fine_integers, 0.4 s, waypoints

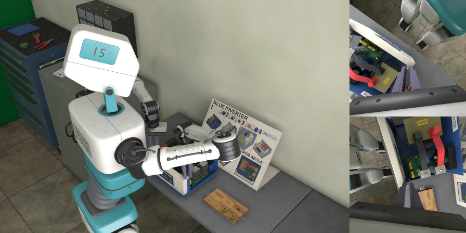R 325 -133 121, 0 0 -100, 97 -23 0, 14. L 286 90 121, 0 1 -100, -80 60 1, 14. Base. Camera -339 -1123 1285, 43 69 -58, 84 -55 -4
32545,-13270,12104,24639,19444,36,1354,28627,8955,12108,14048,-28096,-138,1362,0,0,0

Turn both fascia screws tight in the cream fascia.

32541,-13265,12132,13830,28188,-9,1354,28587,8982,12139,24005,-20280,-42,1362,2,0,0
